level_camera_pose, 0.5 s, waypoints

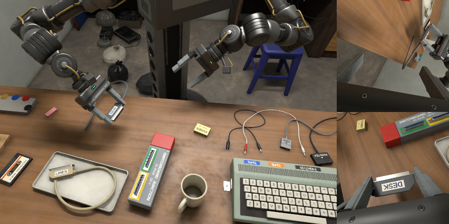R -193 578 478, 64 72 -28, -40 0 -92, 77. L 46 558 623, -77 58 -26, -54 -82 -19, 110. Camera 1443, -2 77 63, 100 2 0
R452644370564572472460500408077 L512639406423558474446418481110

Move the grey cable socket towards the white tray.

R442656366554572457437500422061
